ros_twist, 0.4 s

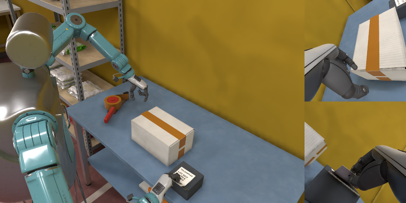R 508 -251 858, 76 31 -57, 53 22 82, 0, tips 15 44 122, 21 54 125, 4 56 124. L 526 223 967, -2 1 -100, -85 52 2, 29, tips 15 -16 124, 15 -77 125, 6 -44 75. Base. Camera 156 -831 1707, 32 76 -56, 93 -38 2

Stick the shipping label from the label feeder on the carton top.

right_twist: {linear: {x: 0.001, y: 0.000, z: 0.181}, angular: {x: 0.00, y: 0.00, z: 0.00}}
right_gripper: {position: 0.000}
right_thumb: {thumb_x: 0.000, thumb_y: 0.000, thumb_z: 0.000}
right_index: {index_x: 0.000, index_y: 0.000, index_z: 0.000}
right_middle: {middle_x: 0.000, middle_y: 0.000, middle_z: 0.000}
left_twist: {linear: {x: 0.000, y: 0.000, z: 0.000}, angular: {x: 0.00, y: 0.00, z: 0.00}}
left_gripper: {position: 0.029}
left_thumb: {thumb_x: 0.000, thumb_y: 0.000, thumb_z: 0.000}
left_index: {index_x: 0.000, index_y: 0.000, index_z: 0.000}
left_middle: {middle_x: 0.000, middle_y: 0.000, middle_z: 0.000}
cmd_vel: {linear: {x: 0.000, y: 0.000}, angular: {z: 0.000}}
